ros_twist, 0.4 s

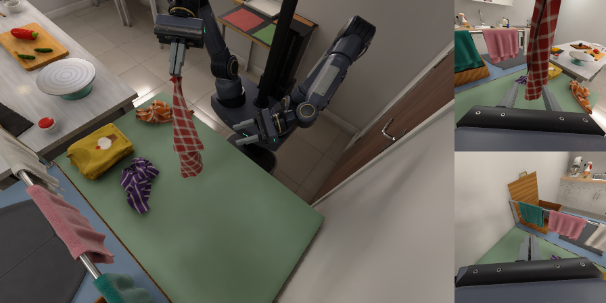R 512 9 1396, 72 51 -47, 57 -82 0, 2. L 405 151 1161, 71 -61 -34, -65 -76 0, 50. Base. Camera 773 366 1747, -43 -29 -86, -65 75 7

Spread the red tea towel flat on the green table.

right_twist: {linear: {x: 0.000, y: 0.000, z: 0.000}, angular: {x: 0.00, y: 0.00, z: 0.00}}
right_gripper: {position: 0.002}
left_twist: {linear: {x: 0.014, y: -0.010, z: -0.007}, angular: {x: -0.02, y: -0.02, z: 0.07}}
left_gripper: {position: 0.045}
cmd_vel: {linear: {x: 0.000, y: 0.000}, angular: {z: 0.000}}
